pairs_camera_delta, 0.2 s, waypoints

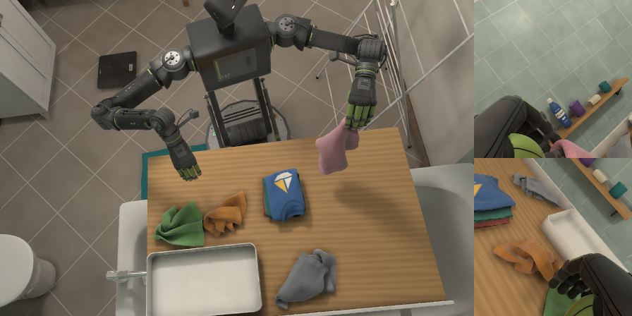R -158 27 1335, 12 38 92, 45 80 -39, 60, tips 15 9 124, 21 84 125, 4 84 125, -13 85 122, -28 87 109. L 334 -102 1098, -9 87 49, 27 -46 85, 0, tips 15 -41 124, 20 -58 125, 2 -52 128, -13 -48 122, -27 -49 110. Base. Camera 2248, -11 -37 -92

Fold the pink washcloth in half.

R: position x=+2 y=+0 z=+0 rotation rx=-0.2 ry=-0.1 rz=+0.2 grip=+1 thumb thumb_x=+0 thumb_y=+0 thumb_z=+0 index index_x=+0 index_y=+0 index_z=+0 middle middle_x=+0 middle_y=+0 middle_z=+0 ring ring_x=+0 ring_y=+0 ring_z=+0 little little_x=+0 little_y=+0 little_z=+0 | L: position x=+4 y=-11 z=+6 rotation rx=-0.2 ry=-0.9 rz=-1.2 thumb thumb_x=+5 thumb_y=-35 thumb_z=-20 index index_x=+0 index_y=+18 index_z=-7 middle middle_x=+4 middle_y=+15 middle_z=-8 ring ring_x=+0 ring_y=-1 ring_z=+0 little little_x=+0 little_y=-1 little_z=+0 | base forward=+9 left=+6 turn_left=-1.2
